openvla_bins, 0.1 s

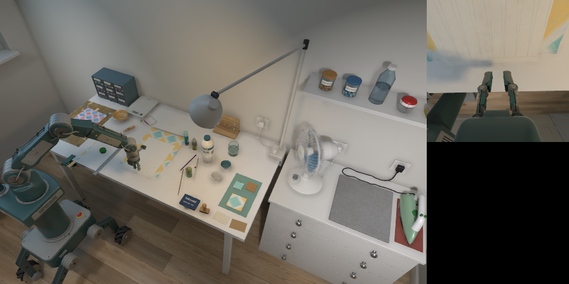R -462 157 1728, 0 69 72, 90 31 -30, 19. Base. Camera 1404, 0 -70 -72

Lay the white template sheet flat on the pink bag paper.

128 130 129 128 128 128 70 128 128 128
